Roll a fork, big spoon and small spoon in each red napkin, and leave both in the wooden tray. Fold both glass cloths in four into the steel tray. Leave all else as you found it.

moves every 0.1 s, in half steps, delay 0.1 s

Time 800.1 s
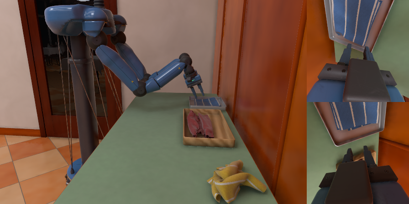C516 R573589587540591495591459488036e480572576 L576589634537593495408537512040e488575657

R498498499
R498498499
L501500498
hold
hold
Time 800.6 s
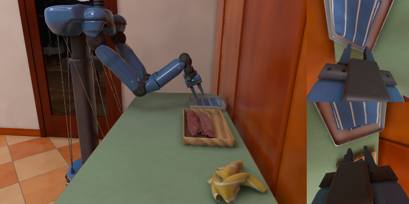C516 R573588587540591495591459488036e480572576 L576589634537593495408537512040e488575657

hold
B500499500
B500494500
B500488500
B500482500
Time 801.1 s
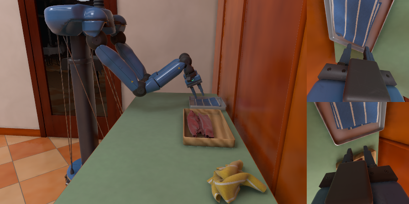C516 R573588585540591495591459488036e480572574 L576589632537593494408537512040e488575654

R499498496500500500500 B500477499
L499498497 B500471499
B499466500
B499460500
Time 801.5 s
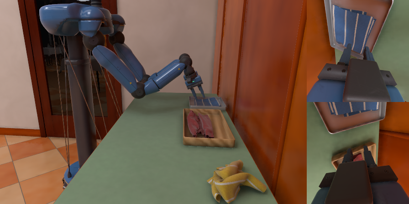C516 R571588572540591495591459488036e478572561 L574589619537593494408537512040e486575642

B500455499
R499500497 B500451499
B499447499
B499444499
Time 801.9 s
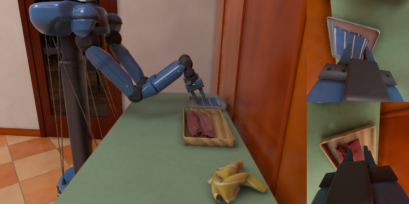C516 R568588550540591495591459488036e475572539 L571589597537593494408537512040e484575620

B500441499
B500438499
B499435499
B499433499
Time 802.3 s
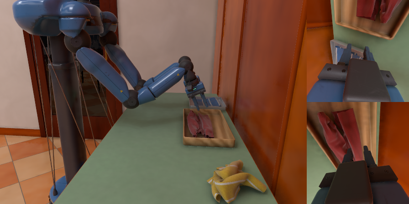C516 R565588522540591494591459487036e472572512 L568589569537593494408537512040e480575593

B499432499
B499432499
B499431499
B500432499
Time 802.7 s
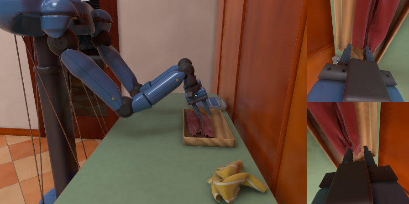C516 R561588494540591494590459487036e468572489 L564589542537593494408537513040e477575570

B500433499
B499434498
B499435498
B500438499
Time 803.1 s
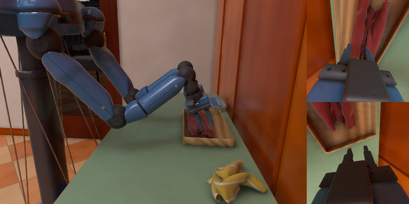C516 R557588464540591494590459487036e464572459 L560589511537593494408537513040e473575539

B500441500
B499444499
B499448499
B500453499
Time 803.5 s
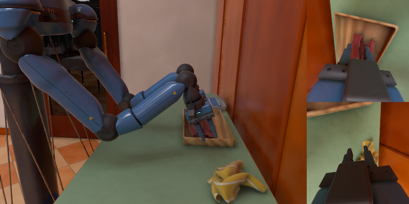C516 R552588435540591494590459486036e459572426 L556589482537593494408537513040e469575507

B500457499
B499462499
B499467500
B500472500
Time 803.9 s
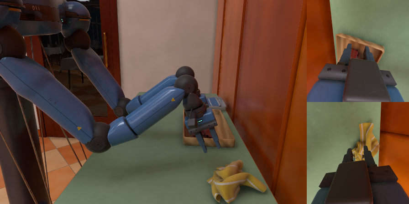C516 R550588419540591494590459486036e457572412 L554589466537593494408537514040e467575493

B500478500
B500484499
B500490499
hold
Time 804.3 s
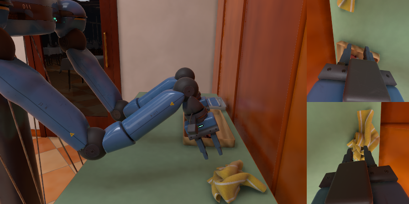C516 R549588410540591494590459486036e456572402 L552589457537593494408537514040e465575483

hold
hold
hold
hold
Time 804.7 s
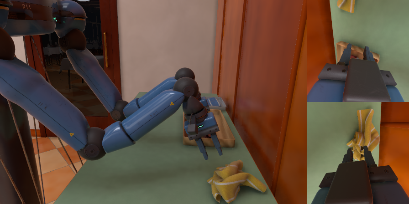C516 R549588410540591494590459486036e456572401 L552589457537593494408537514040e465575482

hold
hold
hold
R496500494503506499500 L501500496497494501500
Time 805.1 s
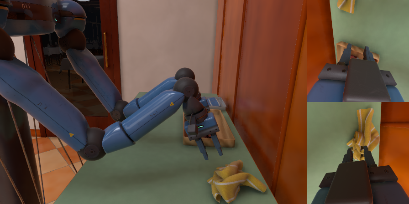C516 R549588410540591494590459486036e456572401 L552589457537593494408537514040e465575482

R491500484504510499500 L501502490495486502500
R487500476506514500500 L500504487493482502500
R487500472509516499500 L501504485493480502500
R485498469509518499500 L502504484492478504500
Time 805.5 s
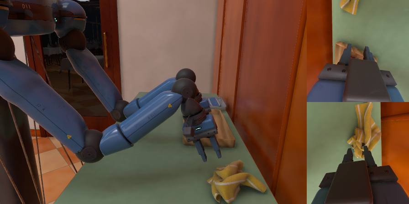C516 R546588405540591495588460475036e454574399 L553590454536593494407536500040e466574480

R483498469509522499500 L504504482490474503500
R482500466509524499500 L504506482490472503500
R481500464511524498500 L503504480490470505500
R480500466511524498500 L503504478490468505500
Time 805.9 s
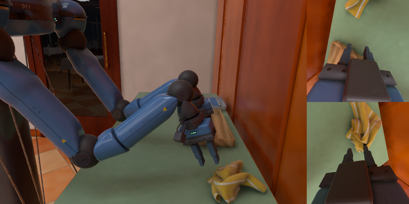C516 R543588399540591494583461459036e452576396 L553591451534594495408533481040e467573479

R481500468511524500500 L503506478490468505500
R485498469511526500500 L503508480488468504500
R486500474511526500500 L503506478489468502500
R488500479511524498500 L503506478490468503500
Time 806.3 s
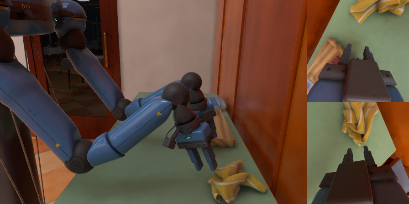C516 R539588391540591495571465438036e448578392 L554592445532594495416526452040e468571476

R489498483511524498500 L503508478490468505500
R491500488511524500500 L505508479490468505500
R493500491511524500500 L505508479490468503494
R494502494511526500500 L505508479490472503500
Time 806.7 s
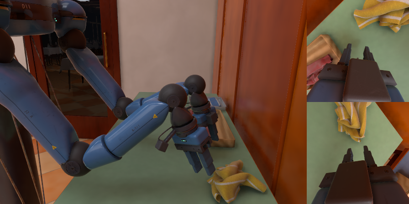C516 R537588388540591495559470425036e447579391 L555594441530595496428520434040e470569474

R494502494511528500500 L505510480492474504500
R494504494513528500500 L507510481492472504500
R494504494513530500500 L507510481492472504500
R496504494513530500500 L507514479492472506500
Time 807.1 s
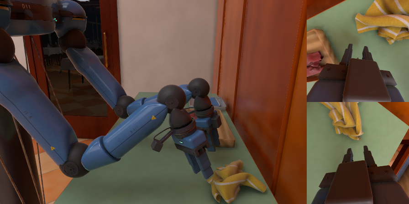C516 R535589387539592495541477412036e446579391 L557597436529596497444514418034e472567471

R496504494513530500500 L507514479492472506500
R495506496513530500500 L507514479492470504500
R495506496513530500500 L507518479492470504500
R495506496513528500500 L511518481492472504500
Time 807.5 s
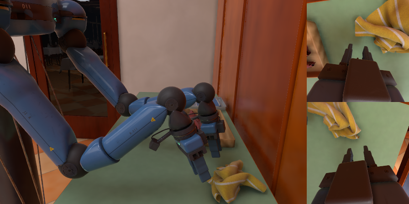C516 R535590385538592495519487403036e445580390 L559600432526597497464507407034e474563468

R495506496511528500500 L511516481492476504500
R497504497511528500500 L512516483494478504500
R497504497511526500500 L512518485497482503500
R497506497511524500500 L515514488497488501500
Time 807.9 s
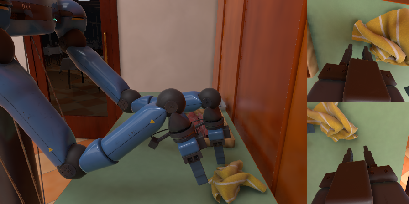C516 R534591385537593495497496400036e445580390 L561604428523597497482501402034e477559466

R497506497510522501500 L516512491497492501500
R497504497508520501500 L519510494
R497502497506516500494 L523512495
R496502499504514499500 L523510495
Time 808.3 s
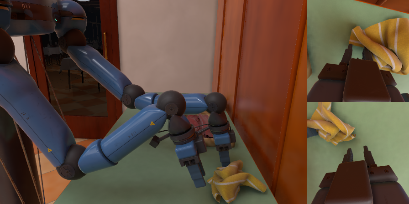C516 R533593384536593495480503402036e444580389 L566608426522598497487500401034e482552464

R498502499504512499500 L520508497
L513510500
L504510499
L502508501
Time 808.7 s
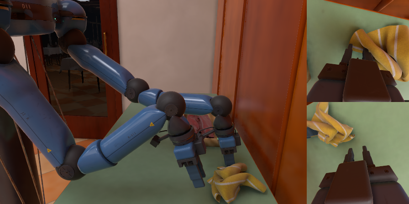C516 R533593384536593495474505403030e444581389 L569610425522598497487500401034e485547463

L500506500
L500504500
hold
hold
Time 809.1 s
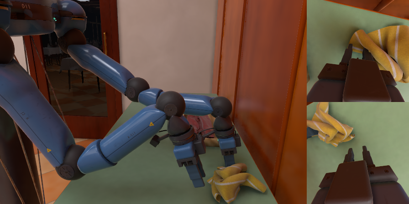C516 R533593384536593495474505403030e444580389 L569611425522597497487500401034e485546463

L500504500500500500492
hold
hold
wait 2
L499504502500500500490
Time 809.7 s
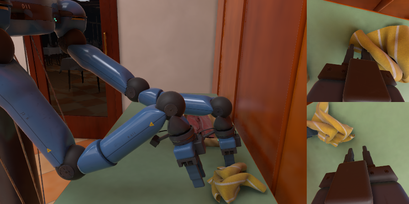C516 R533593384536593495474505403030e444581389 L569611425522597497487500401026e485546463

hold
hold
hold
L499504502500500500493
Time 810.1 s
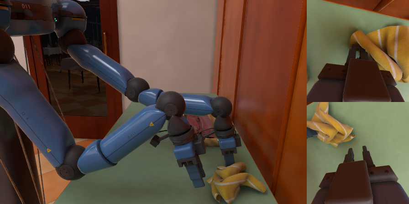C516 R533593384536593495474505403030e444581389 L569611425522597496487499401016e485546463

hold
hold
hold
L499504502502500501495
hold
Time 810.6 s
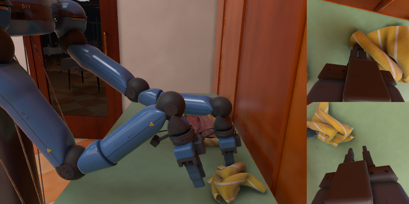C516 R533593384536593495474505403030e444580389 L569611425522597496487500401003e485547463

hold
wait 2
L497504501500500500490
hold
hold
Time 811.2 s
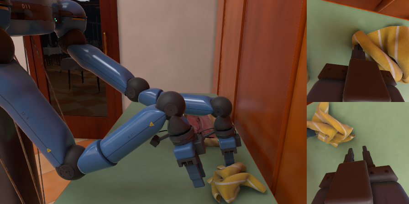C516 R533593384536593495474505403030e444581389 L569611425523597497487500401002e485547463

hold
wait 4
R503502503504510501500 L497492508500500500500
R504502506508520501500 L495478513
R505500510509524499500 L496466518501500498500
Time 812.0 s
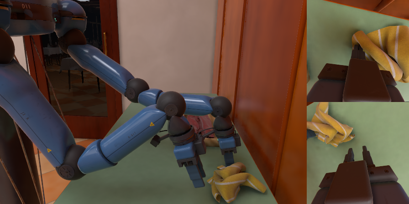C516 R533594384535593495469507405030e445580390 L569609426523597497487500401002e484549464

R504500512511528500500 L494462523
R504500512513532500500 L493464533499500496500
R505500515513532500500 L492466542499500496500
R508502520512532502500 L489468549499500496500
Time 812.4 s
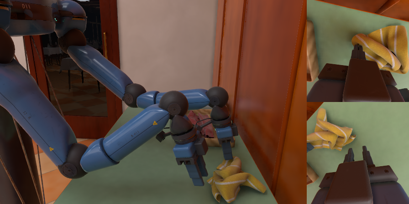C516 R534594387534594496449515415030e446579391 L568601432525597496487500401002e480556468

R508504524512532502500 L488468557500500494500
R510506527511532504500 L487472557500500494500
R512506532511534504500 L487476555500500494500
R513506534511534504500 L487480549499500496500
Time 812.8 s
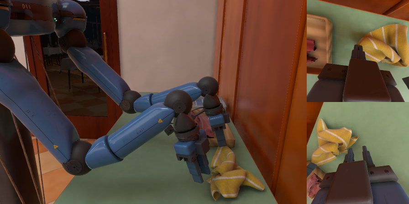C516 R536595391531595496431520430030e448578392 L565595443529595496487500401002e477562473

R511508536511534504500 L489484545499498496500
R512508534511532506500 L488488540499500496500
R510506531509528505500 L489488538499500496500
R508504526508522503500 L491490533499500496500
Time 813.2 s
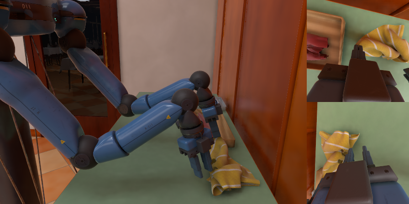C516 R539597400526597496413521455030e453575396 L562591454534594495487500401002e473569480

R506504519506516502500 L491494525
R503502510 L495496513501500498500
R501500503500502500500
R500498500500502500500
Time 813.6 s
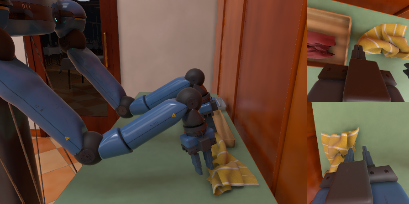C516 R541598403524597497409521464030e454574397 L561590459536593495487500401002e471570482

hold
hold
R500500500
R504496501499494497500 L500500500502504501500
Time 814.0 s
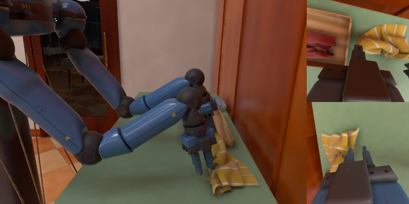C516 R541597403524597497409521465030e454574397 L561590459536593495487500401002e471570482

R512486502497486497500 L501500498504508499500
R521476501494480494500 L499500496504514499500
R529470502490472492500 L499500496506520500500
R532470505488468492500 L501500496509524499500
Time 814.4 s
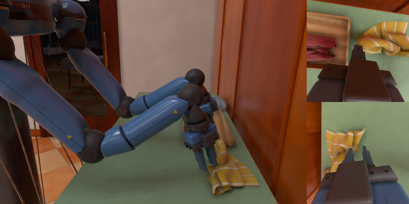C516 R544594403528596496415523453030e456572398 L561590458535593495479503402002e471570481

R534474506488468492500 L502500494511526500500
R537484504488468492500 L502502494511528500500
R539494503487470493500 L502502494511530498500
R539500505487470495500 L500500494511530498500
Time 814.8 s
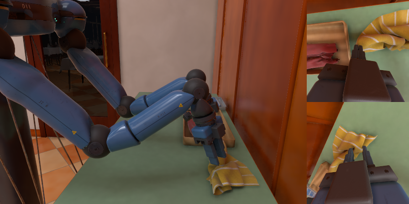C516 R553589405535594495433522429030e461568399 L562591457535594495456512411002e472570481

R542500508487468495500 L500500494511530500500
R544500507487468495500 L502500494511530500500
R544502507487468495500 L502502494511530500500
R542504506487470495500 L502502494511528500500
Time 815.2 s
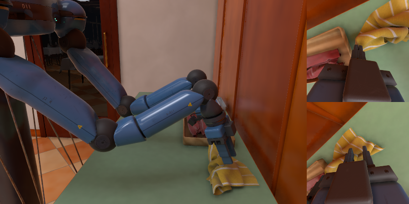C516 R562590406539592495450516415030e464564400 L562591455534594495439518423002e472569480

R542504506489472496500 L501500496509524499500
R540506506488474498505 L499500496507520498500
R537506504490478499500 L499500497506516500500
R532510505492482499500 L501500498504510499500
